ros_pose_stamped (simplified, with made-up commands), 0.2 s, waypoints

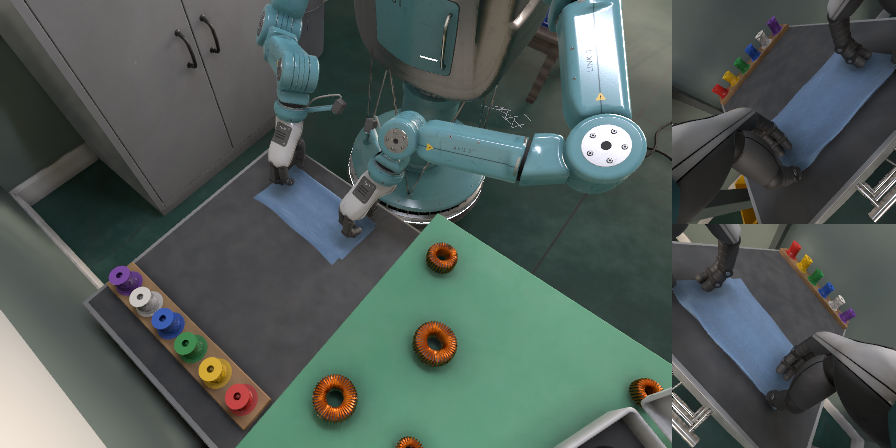R 505 -48 631, -17 -2 -99, 98 13 -17, 28, tips 15 25 124, 21 68 125, 4 68 126. L 505 143 631, -17 2 -98, -97 14 17, 28, tips 15 -25 124, 21 -68 125, 4 -68 126. Base. Camera 866 399 1358, -38 -34 -86, -65 76 -2
right_pose: {position: {x: 0.5046, y: -0.0478, z: 0.6314}, orientation: {x: -0.656, y: -0.750, z: 0.066, w: 0.056}}
right_gripper: {position: 0.0278}
right_thumb: {thumb_x: 0.0153, thumb_y: 0.0252, thumb_z: 0.1243}
right_index: {index_x: 0.0210, index_y: 0.0680, index_z: 0.1252}
right_middle: {middle_x: 0.0041, middle_y: 0.0680, middle_z: 0.1256}
left_pose: {position: {x: 0.5053, y: 0.1426, z: 0.6314}, orientation: {x: 0.651, y: -0.754, z: -0.065, w: 0.059}}
left_gripper: {position: 0.0277}
left_thumb: {thumb_x: 0.0151, thumb_y: -0.0253, thumb_z: 0.1244}
left_index: {index_x: 0.0210, index_y: -0.0679, index_z: 0.1254}
left_middle: {middle_x: 0.0040, middle_y: -0.0681, middle_z: 0.1255}
base: {forward: 0.0000, left: 0.0000, turn_left: 0.000}

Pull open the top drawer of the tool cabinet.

right_pose: {position: {x: 0.5046, y: -0.0478, z: 0.6334}, orientation: {x: -0.656, y: -0.750, z: 0.066, w: 0.056}}
right_gripper: {position: 0.0282}
right_thumb: {thumb_x: 0.0152, thumb_y: 0.0248, thumb_z: 0.1244}
right_index: {index_x: 0.0215, index_y: 0.0676, index_z: 0.1256}
right_middle: {middle_x: 0.0041, middle_y: 0.0690, middle_z: 0.1256}
left_pose: {position: {x: 0.5053, y: 0.1426, z: 0.6334}, orientation: {x: 0.652, y: -0.754, z: -0.065, w: 0.055}}
left_gripper: {position: 0.0279}
left_thumb: {thumb_x: 0.0152, thumb_y: -0.0245, thumb_z: 0.1241}
left_index: {index_x: 0.0210, index_y: -0.0682, index_z: 0.1254}
left_middle: {middle_x: 0.0040, middle_y: -0.0685, middle_z: 0.1257}
base: {forward: -0.0004, left: -0.0002, turn_left: 0.000}
